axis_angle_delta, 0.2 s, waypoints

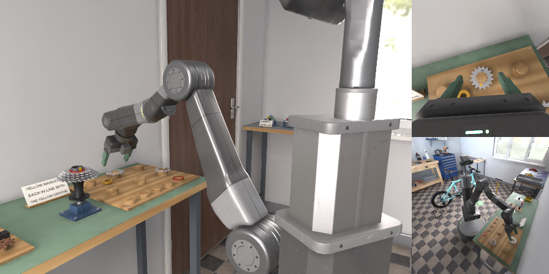R 701 258 72, 53 22 -82, 38 -93 0, 82. Base. Camera -481 353 381, 91 -37 -19, -37 -93 0

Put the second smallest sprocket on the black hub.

position: 0.7 -0.3 -1.4; rotation: 0.01 -0.81 -0.58 0.3
base: 0.0 0.0 0.0
